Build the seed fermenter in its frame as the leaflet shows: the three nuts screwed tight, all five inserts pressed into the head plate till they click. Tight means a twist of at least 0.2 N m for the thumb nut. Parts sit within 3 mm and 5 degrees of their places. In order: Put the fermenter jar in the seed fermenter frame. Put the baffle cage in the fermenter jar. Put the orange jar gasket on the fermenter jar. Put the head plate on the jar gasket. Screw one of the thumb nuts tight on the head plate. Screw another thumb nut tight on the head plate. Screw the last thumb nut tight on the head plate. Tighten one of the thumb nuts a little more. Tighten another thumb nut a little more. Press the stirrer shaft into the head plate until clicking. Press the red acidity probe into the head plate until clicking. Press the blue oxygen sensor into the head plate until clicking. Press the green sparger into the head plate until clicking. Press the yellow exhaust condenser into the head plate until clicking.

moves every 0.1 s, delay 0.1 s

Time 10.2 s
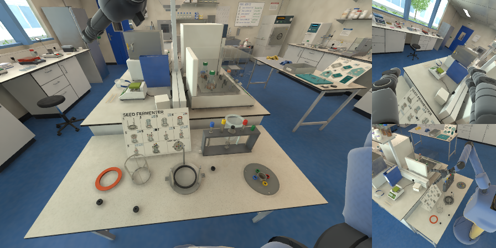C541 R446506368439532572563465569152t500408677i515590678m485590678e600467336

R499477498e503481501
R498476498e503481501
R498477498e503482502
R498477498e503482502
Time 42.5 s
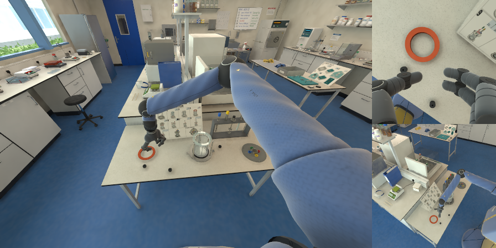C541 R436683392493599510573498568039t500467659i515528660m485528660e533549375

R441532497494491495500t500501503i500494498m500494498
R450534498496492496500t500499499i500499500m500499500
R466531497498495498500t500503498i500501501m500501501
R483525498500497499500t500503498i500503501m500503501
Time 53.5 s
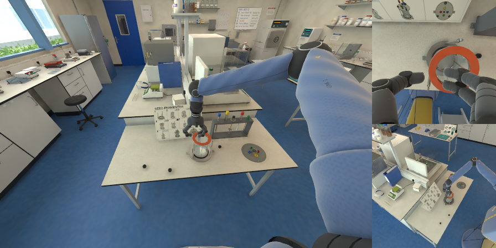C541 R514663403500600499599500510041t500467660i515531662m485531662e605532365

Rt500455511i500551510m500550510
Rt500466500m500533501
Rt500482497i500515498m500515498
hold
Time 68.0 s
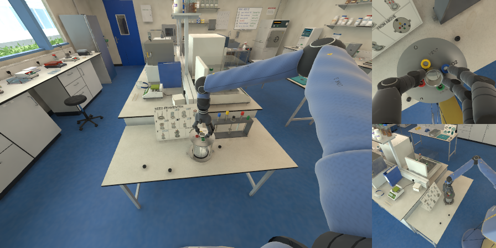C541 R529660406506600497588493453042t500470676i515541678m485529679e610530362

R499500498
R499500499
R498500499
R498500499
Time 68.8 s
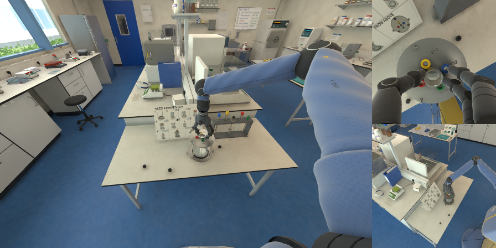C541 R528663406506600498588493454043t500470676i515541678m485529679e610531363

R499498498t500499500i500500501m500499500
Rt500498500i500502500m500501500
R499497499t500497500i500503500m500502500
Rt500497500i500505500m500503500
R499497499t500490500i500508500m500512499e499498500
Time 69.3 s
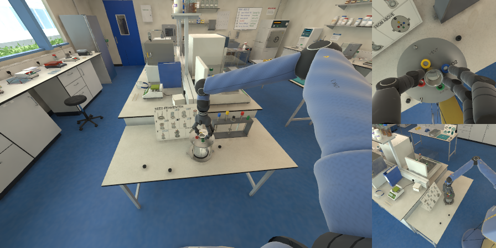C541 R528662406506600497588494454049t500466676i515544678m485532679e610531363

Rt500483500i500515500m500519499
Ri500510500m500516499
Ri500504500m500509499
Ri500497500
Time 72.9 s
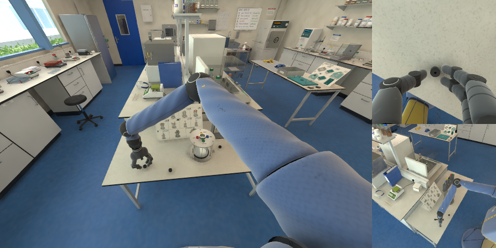C541 R424705370500600499581500559031t500472676i515526678m485526678e514559370

hold
hold
hold
R501500499t500503500i500496500m500496500
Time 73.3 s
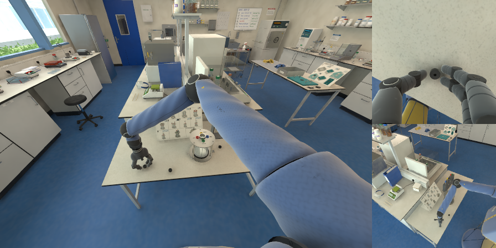C541 R423706370500600499581500559031t500472676i515526678m485526678e513560370

Rt500510500i500495500m500495500
R500501500i500495500
Rt500504500i500495500m500495500
R500500499t500502500i500495500m500495500
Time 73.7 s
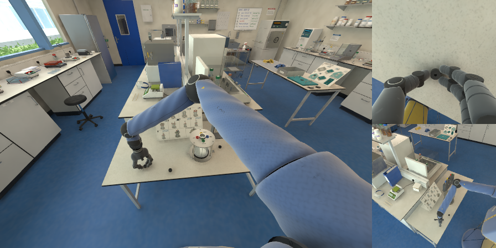C541 R423707371500600499581500559017t500481676i515521678m485521678e513560370

R500500499t500499500i500499500m500499500
Rt500509497i500494498m500495498
Rt500518492i500488495m500489495
Rt500521491i500485494m500485494
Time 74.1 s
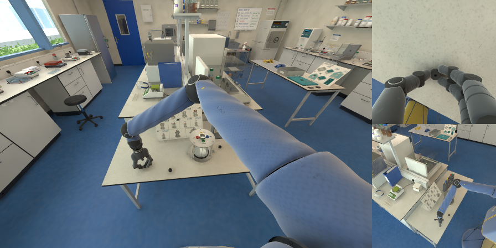C541 R424707371500600499581500559012t500483675i515518678m485518677e514560370

Rt500517492m500486495
R499496499t500516493
R500482499
R501467499m500487495
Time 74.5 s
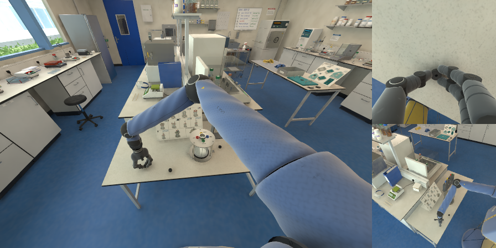C541 R424705370500600499581500559011t500484675i515518678m485518677e514558370

R505456501t500515494i500486495
R511454504500499500500
R523456512500498500500t500514494i500487495
R534461518500498500500m500488496
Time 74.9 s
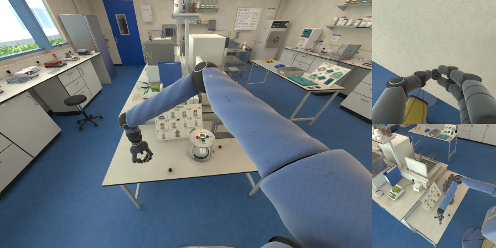C541 R429687373500600500580500560011t500484675i515518678m485518677e522545372

R547468524500497500500t500514494i500488495m500489496
R554475526499497499500
R557478528499496499500
R556478529500496500500e549477500
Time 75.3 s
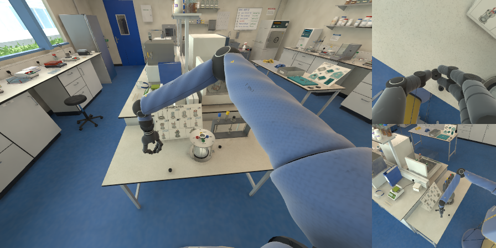C541 R450675384499600500577500564011t500484675i515518677m485518677e543534374

R555478528500496500500e549479498
R556478527499496499500t500513495e548483497
R557478529500497499500e547484495
R556479529500497499500i500489496e545483493
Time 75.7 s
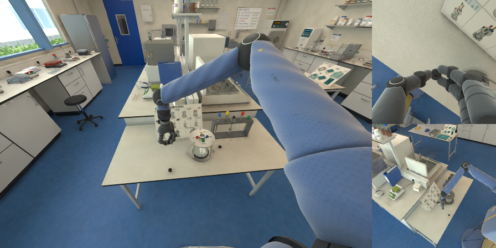C541 R473667396499600500574501568011t500484676i515517677m485518677e565525373

R556479528500496499500e543484491
R555478528500496499500e542485490
R556479528500496499500e540487489
R556478528500497500500e537487488
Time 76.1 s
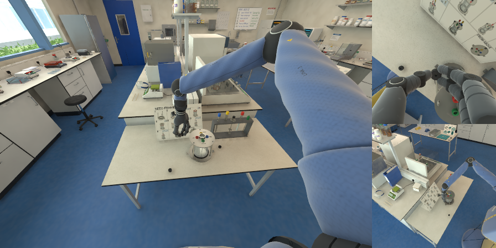C541 R497658409499600500569500572011t500484676i515517677m485518677e583518368

R556479528500497500500t500512495m500490497
R554479528500496499500
R549489524500496499500
R540500520
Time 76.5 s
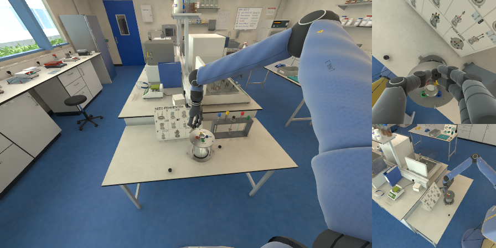C541 R519651420499600500565501576011t500484676i515517677m485518677e597513363

R524514512500499499500i500490496
R508520504m500491496
R499514500
R498504498m500491497
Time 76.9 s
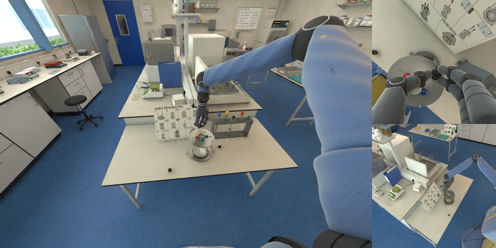C541 R526658424499600499565501576011t500484676i515518677m485518677e599517363

R499498498501500500500
hold
Rm500490496
hold
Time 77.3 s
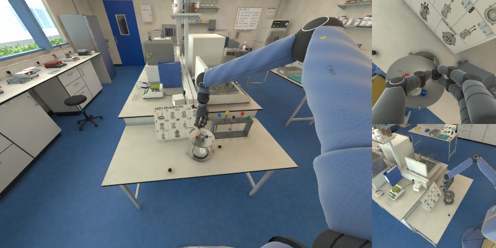C541 R526658424499600500565501576011t500484676i515518677m485518677e600517363

R498500499
R496501498
R496502498
R497503498
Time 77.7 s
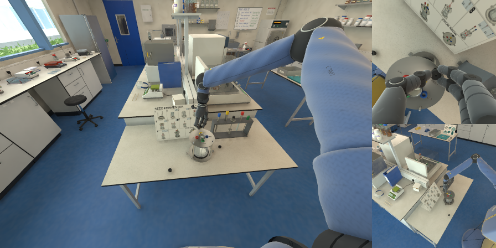C541 R525659424499600500565501576011t500484676i515518677m485518677e599517364

R499503499
R499503499
R499503499
R499503498
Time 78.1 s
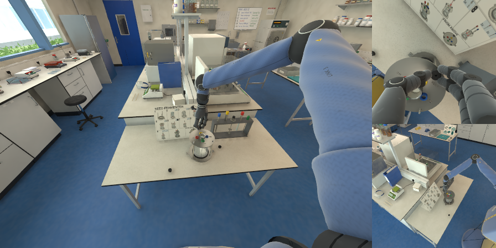C541 R525661424499600500565501576011t500484676i515518677m485518677e599519364

R499503498
R499503499
R499502499
R499501499
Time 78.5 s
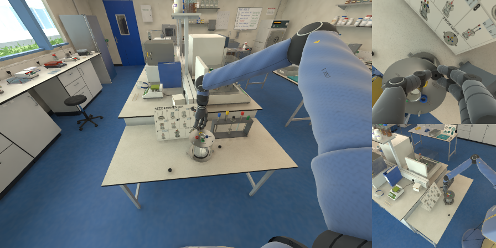C541 R525662424499600500565500576011t500484676i515517677m485518677e599520365

Rt500514494i500489496
Rm500490497
Rt500515494
R498501499500511500500m500489496e507516502
R498501500500531500500e512527503
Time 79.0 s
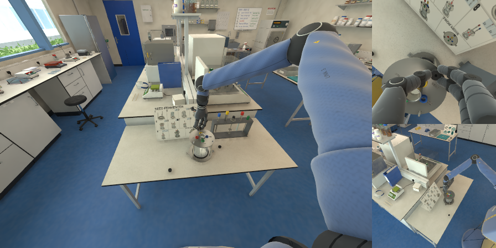C541 R525662424500600500569500572011t500484676i515517677m485518677e600521365

R498501500500545500500
R498501500500551500500
R498501501500552500500t500513494m500490496
R499501501500551500500
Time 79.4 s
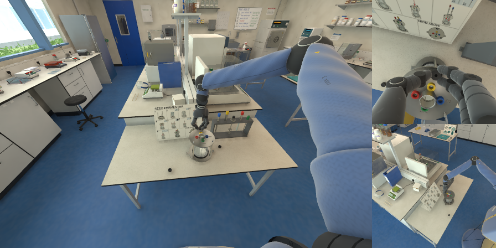C541 R524662424500600500599500512011t500484676i515517677m485518677e604530365

R499501501500551500500
R499501500500550500500e503510501
R499500500500547501500t500515493i500488495m500488496
R500500500500547500500t500516493i500487495m500487496
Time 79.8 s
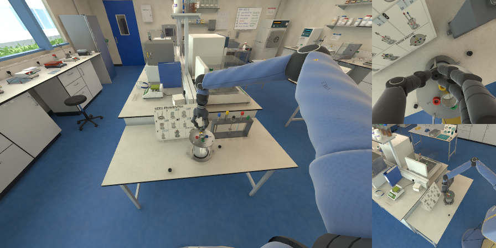C541 R525662425499600500583501445011t500484675i515518677m485518677e606535366

R500501500500549500500i500486495e504516501
R500501500500551500500t500517492m500486495
R500500499500551500500
R500501499500552500500t500516493
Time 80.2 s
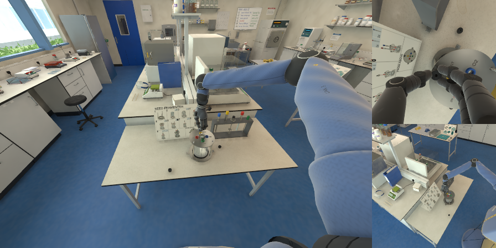C541 R525662426500600500526500404011t500484675i515517677m485518677e608541366

R500501499500552500500m500487496e505516500
R500500498500551500500
R500501498500551500500
R500501497500552500500e506515499
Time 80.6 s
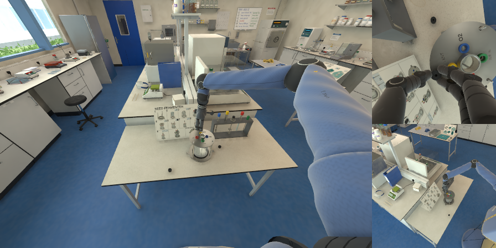C541 R526662426500600500455500411011t500484675i515517677m485518677e610547366

R500501497500552500500
R499501497500551500500t500515494i500488496m500488496
R499501497500551500500m500489496e502515500
R498501497500551500500
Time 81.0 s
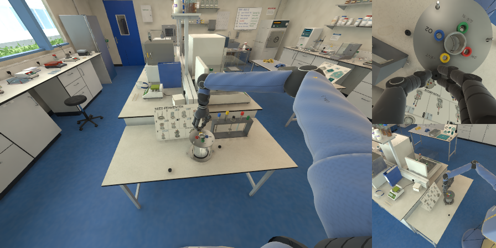C541 R527662425499600500406499465011t500484675i515517677m485518677e612552365

R498501497500550500500t500515494i500489496
R498501497500549500500t500515494m500490497
R498501497500549500500t500514494i500490497
R497501497500549500500m500491497e501510501
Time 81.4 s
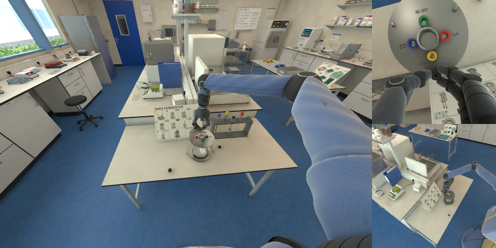C541 R527663424499600500406499534011t500484676i515517677m485517677e614557365

R497501497500547500500e500504501
R497501497500546500500t500513495i500491497
R497501497500546500500e499500501
R497501498500545500500m500492497
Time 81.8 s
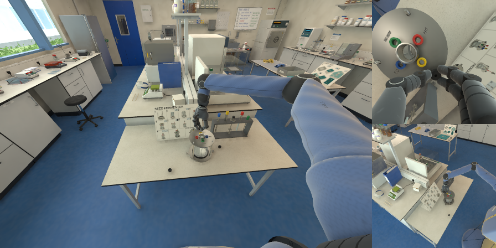C541 R526662424500600500448499586011t500484676i515517677m485518677e614557365

R497501498500546500500t500512495
R497501498499548501500i500492497
R497501498499539501500
R497501498500520500500e498492502
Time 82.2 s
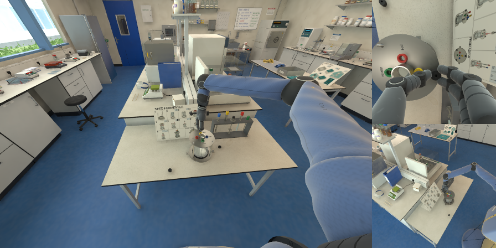C541 R526663424499600500503500600011t500484676i515517677m485518677e614560365

Rt500513495i500490497m500490497
Rt500514494i500489496
Rm500489496
R499500499500499500500t500507497i500494498m500494498
R499499500500496500500t500499500i500499500m500499500
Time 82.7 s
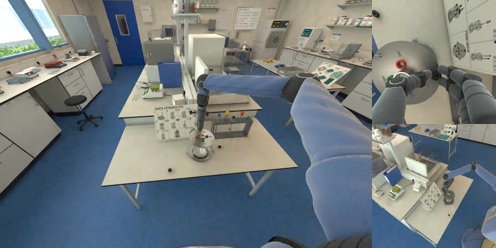C541 R525663423500600500513500599011t500484675i515517677m485518677e613557365

R499498501500491500500t500498500i500501500m500502500e497485501
R499498501500488500500t500498500i500503500m500503500
R499498500500478500500t500498500i500505500m500505500
R500499500500464500500t500496500m500505500
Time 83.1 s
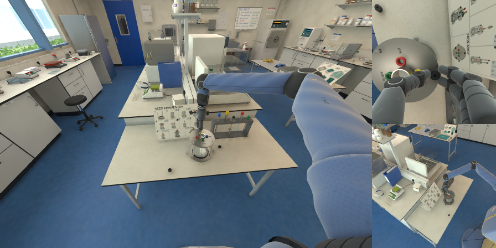C541 R526662424500600500499500600017t500480676i515519677m485520677e612552365

R501498500500454500500t500494500i500504500m500506500
R501498499500450500500t500494500m500502500
R500498499500450500500t500497501i500502501m500500501
R500498499501450500500e496491501
